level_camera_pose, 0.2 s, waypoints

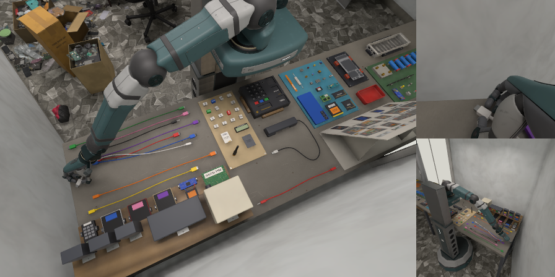R -495 889 159, -5 85 -53, -100 0 10, 10, tips 18 29 106, 18 64 108, 6 43 74. Base. Camera 1690, 3 93 38, 100 -3 0
R376722290495585447400500510010t500500500i500500500m500500500 B500500500

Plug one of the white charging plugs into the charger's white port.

R376722290495584447400500510006t500501500i500495500
